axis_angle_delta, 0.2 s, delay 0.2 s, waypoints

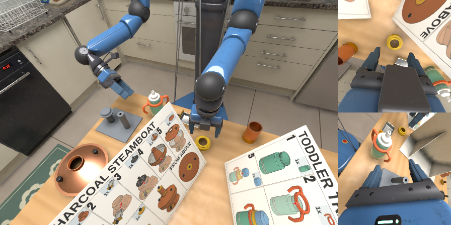R 514 -131 154, 5 79 -62, 68 43 60, 74. L 522 217 105, 0 0 -100, 26 -97 0, 78. Base. Camera 834 300 630, -50 -37 -79, -48 87 -10

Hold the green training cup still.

right position: 0.0 0.0 0.0; rotation: -0.62 -0.73 0.28 0.1
left position: 0.0 0.0 -3.9; rotation: -0.03 -1.00 0.05 0.1
base: 0.0 0.0 0.0
